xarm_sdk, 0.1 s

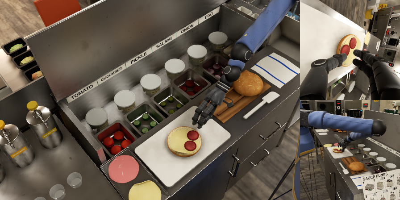R 566 -113 196, 29 74 -61, 22 57 80, 16, tips 0 -20 177, 15 19 178, -15 19 178. Base. Camera 379 702 1369, 30 -57 -77, -92 -39 -7
arm.set_servo_cartesian([565.9, -112.9, 195.7, 127.3, 0.2, 158.6])
arm.set_gripper_position(91)
arm.move_thumb(0.0, -20.1, 177.1)
arm.move_index(15.2, 18.6, 178.4)
arm.move_middle(-15.2, 18.9, 178.5)
base.move(0.0, 0.0, 0.0)

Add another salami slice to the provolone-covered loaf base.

arm.set_servo_cartesian([578.5, -144.5, 203.7, 131.9, -0.1, 158.3])
arm.move_thumb(0.0, -20.2, 177.1)
arm.move_index(15.2, 18.8, 178.4)
arm.move_middle(-15.2, 19.1, 178.4)
